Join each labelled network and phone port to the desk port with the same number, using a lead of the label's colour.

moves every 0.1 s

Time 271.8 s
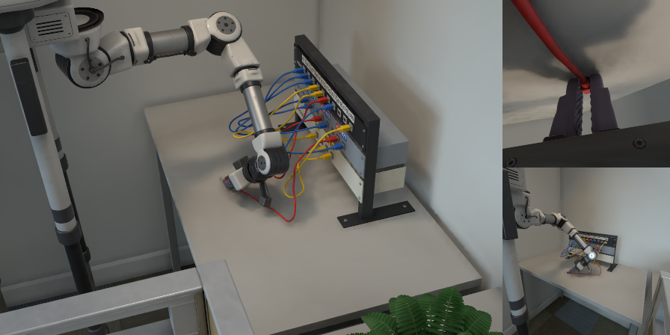C536 R476769616449568552429500430010e475673648

R487479495492491496500
R480474494490487494500
R474477491490485494500
R474480490491484494500
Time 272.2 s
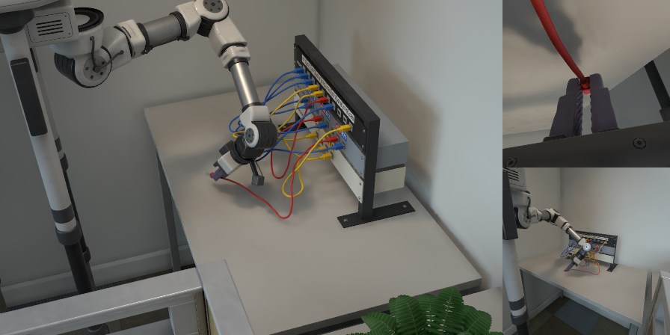C536 R467759613447579532443495418010e467665661

R476481490492483495500e471490533
R481479489492483496500
R486476489492482496500
R493475489493482496500
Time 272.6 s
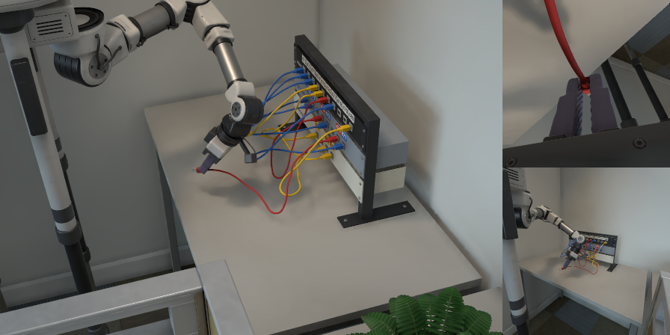C536 R460750609448585510464489407010e456660673

R498475490493482497500
R503474490494482499500
R506475491494481500500
R508476491494481500500
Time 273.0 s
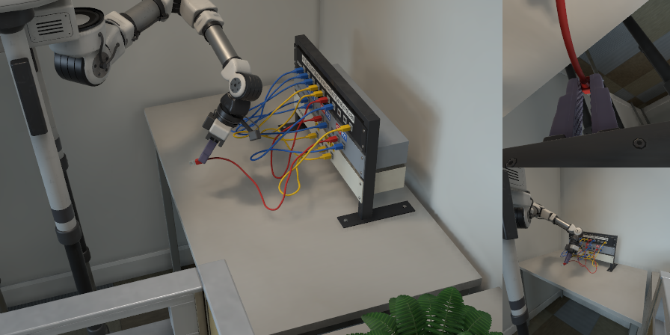C536 R461740605450586489489481402010e445656680

R509476491495481501500
R508476492495481502500
R508477492495482503500
R508478492494482504500
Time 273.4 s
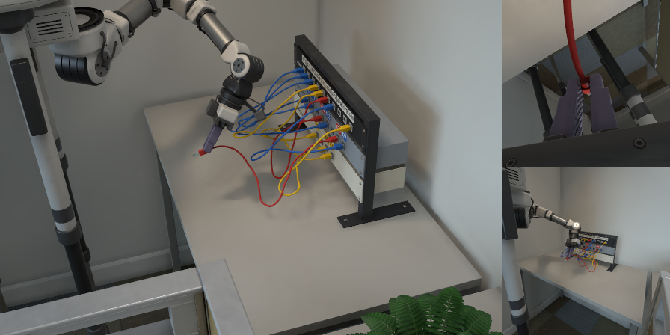C536 R464730601453583470516474405010e438654685

R508478491494482505500
R508479492494482506500
R508479492494483507500
R508480492494483507500
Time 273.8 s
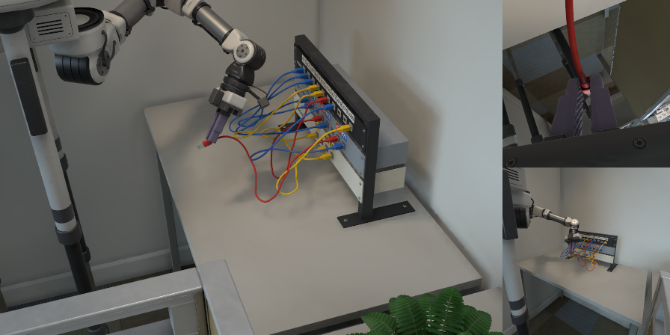C536 R468721598456575451542468415010e432654688

R509481491494483508500
R510482491494483509500
R511482491493484509500
R511483491493485509500
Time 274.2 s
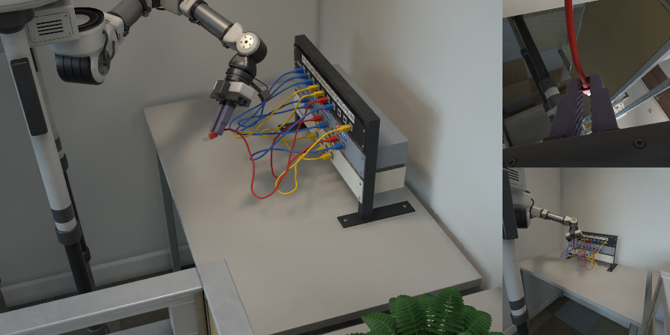C536 R472713594461565435564468430010e428656689

R511484490493485510500
R512485490493485511500
R513486490493485511500
R513487490494486511500
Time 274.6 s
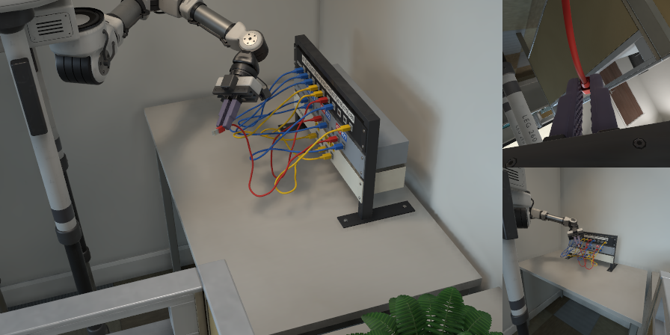C536 R477707590468552421582473449010e426659690

R514487489494486512500
R515488489493486513500
R515489489493486513500
R515490489494487513500
